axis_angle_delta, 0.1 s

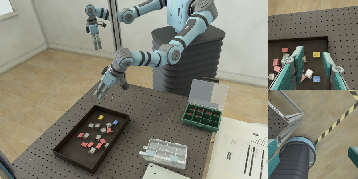R 553 -212 992, 0 0 -100, 0 -100 0, 120. L 620 304 976, 47 -31 -83, -70 -70 -14, 36. Camera 669 1039 1519, -22 -77 -60, -95 32 -7

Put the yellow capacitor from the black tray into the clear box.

right position: -0.1 0.0 -1.8
left position: 0.0 0.0 -1.8; rotation: -0.04 -1.00 0.07 0.1
